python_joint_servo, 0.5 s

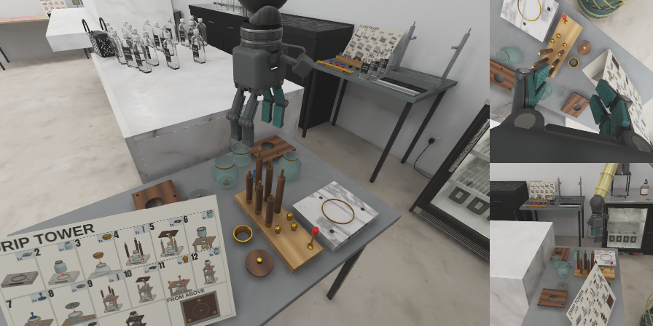R joints 146 24 11 117 -45 -39 46, 652 -273 1152, 0 0 -100, 21 98 0, 80. Torso joints 819. Camera 480 78 1382, 39 -67 -64, -87 -50 0
arm.servo_j([2.543, 0.424, 0.198, 2.046, -0.781, -0.685, 0.799])
arm.gripper.move(0.080)
torso.move(0.819)

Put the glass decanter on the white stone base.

arm.servo_j([2.472, 0.518, 0.060, 1.988, -0.858, -0.609, 0.761])
torso.move(0.818)
